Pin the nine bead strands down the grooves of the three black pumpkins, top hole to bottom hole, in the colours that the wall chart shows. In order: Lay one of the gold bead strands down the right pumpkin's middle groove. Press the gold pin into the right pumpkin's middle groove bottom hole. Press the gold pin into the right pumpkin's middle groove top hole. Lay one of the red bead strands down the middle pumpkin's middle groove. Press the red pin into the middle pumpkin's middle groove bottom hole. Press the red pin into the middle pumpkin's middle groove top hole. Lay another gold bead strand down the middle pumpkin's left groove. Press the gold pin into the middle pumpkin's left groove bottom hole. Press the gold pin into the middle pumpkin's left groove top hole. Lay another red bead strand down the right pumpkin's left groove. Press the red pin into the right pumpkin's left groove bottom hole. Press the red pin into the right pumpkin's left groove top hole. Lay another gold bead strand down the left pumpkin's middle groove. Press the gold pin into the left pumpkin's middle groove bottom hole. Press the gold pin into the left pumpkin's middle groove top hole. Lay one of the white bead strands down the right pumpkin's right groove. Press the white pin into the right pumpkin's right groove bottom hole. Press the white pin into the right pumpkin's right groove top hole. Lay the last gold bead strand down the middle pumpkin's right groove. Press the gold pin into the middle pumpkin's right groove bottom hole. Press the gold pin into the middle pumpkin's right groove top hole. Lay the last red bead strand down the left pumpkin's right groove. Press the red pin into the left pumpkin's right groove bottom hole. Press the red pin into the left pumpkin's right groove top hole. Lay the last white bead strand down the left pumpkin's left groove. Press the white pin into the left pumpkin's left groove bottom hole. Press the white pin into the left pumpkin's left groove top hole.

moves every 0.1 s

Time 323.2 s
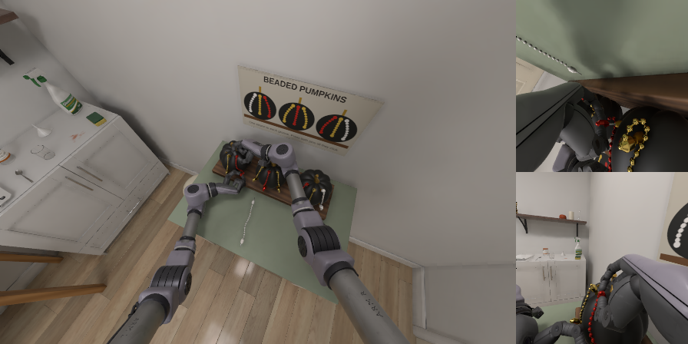C559 R476650357433574492450463578001t515535608i522557609m505545562r488543555l472540551e541624267 L482670347558481579427446541000t514466608i522445610m505455563r488457555l472460551e439644243 E500560

Rt502509496i499491496 Lt503488495i499511494
R500503501t502510496i499489495 L499500503t504487494i499513492
R500502502t502512495i499488493 L499500504t504486493i499514491
Rt503513494i499487492 Lt504485493
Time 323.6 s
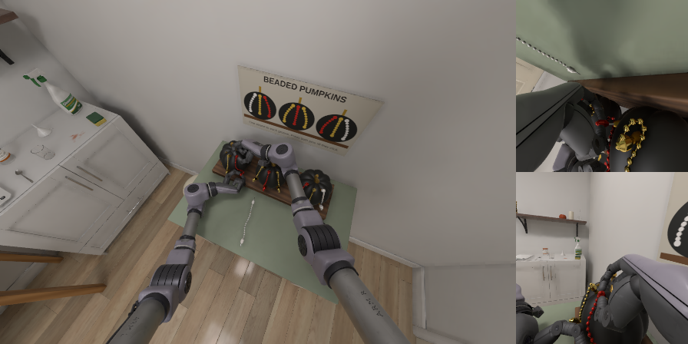C559 R476651358433574492450463578001t515535608i522557609m505545562r488543555l472540551e541624268 L482670348558481579427446541000t513465608i522445610m505455563r488457555l472460551e439643244 E500560

L499500503
Lt504486493
hold
L499499502
hold
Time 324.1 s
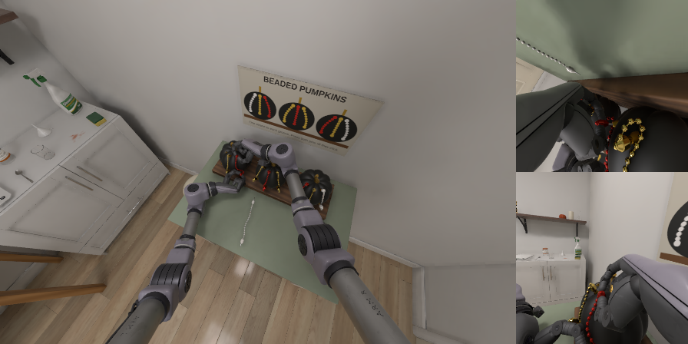C559 R476651358433574492450463578001t515536608i522557609m505545562r488543555l472540551e541623268 L482670348558481579427446542000t513464608i522445610m505455563r488457555l472460551e439643244 E500560

R499501500
R499500500
R500499499
Rt502511495i499489493
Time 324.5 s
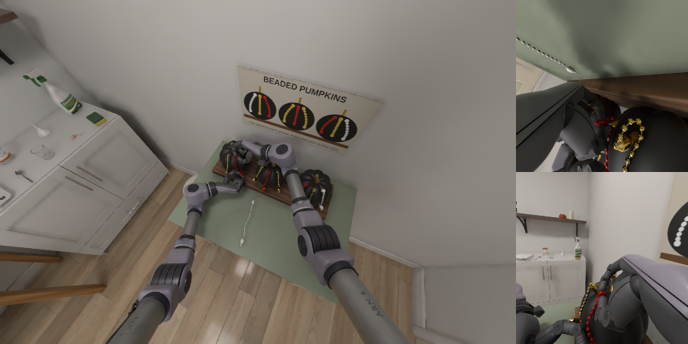C559 R476651357433574492450463578000t514536608i522557609m505545562r488543555l472540551e541624267 L482670348558481579427446542000t513464608i522445610m505455563r488457555l472460551e439643244 E500560

R500498500t502506497i499492495
R500498500t502505498i499494496
hold
hold
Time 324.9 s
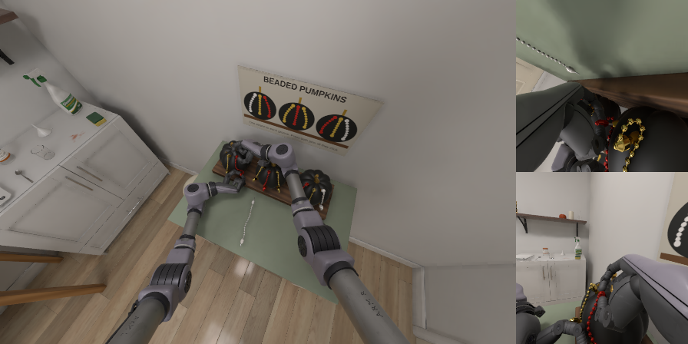C559 R476651357433574492450463578000t514536608i522557609m505545562r488543555l472540551e541624267 L482670348558481579427446542000t513464608i522445610m505455563r488457555l472460551e439643244 E500560

L500500501
hold
hold
hold
L500500500
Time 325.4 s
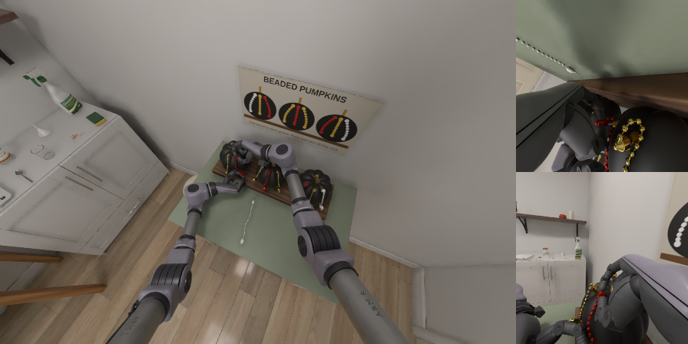C559 R476651357433574492450463578001t514536608i522557609m505545562r488543555l472540551e541624267 L482670348558481579427446541000t513464608i522445610m505455563r488457555l472460551e439643244 E500560

hold
hold
L500500501
Rt502505498
